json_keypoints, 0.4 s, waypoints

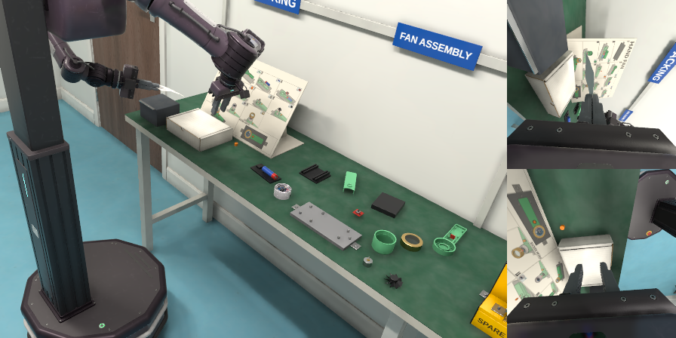R 458 -117 162, 0 35 -94, -100 0 0, 30. L 365 130 177, 86 -46 -23, 26 0 97, 0. Base. Camera -482 -1191 829, 62 58 -53, 72 -69 9
{"right": {"points": [458.6, -158.6, 274.9, 483.5, -117.0, 162.2, 433.2, -117.1, 162.3]}, "left": {"points": [261.4, 185.1, 204.2, 367.3, 130.5, 186.5, 362.1, 130.4, 167.0]}, "base": [0.0, 0.0, 0.000]}

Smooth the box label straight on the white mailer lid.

{"right": {"points": [458.5, -159.0, 275.0, 483.5, -117.5, 162.3, 433.1, -117.6, 162.4]}, "left": {"points": [297.4, 100.2, 182.7, 403.0, 44.9, 164.9, 397.8, 44.9, 145.5]}, "base": [0.0, -0.1, 0.000]}
